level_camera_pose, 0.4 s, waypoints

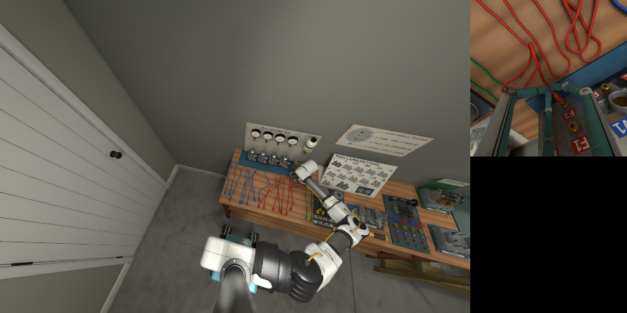R 464 1144 487, 5 98 20, -23 -18 96, 0, tips 0 -4 198, 10 5 200, -4 2 200. Base. Camera 1183, 0 86 51, 100 1 0
R616786372505598520477482596000t500500500i500500500m500500500 B500500500

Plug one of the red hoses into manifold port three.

R617787373505598520477482596040t500523490i466481482m532482481
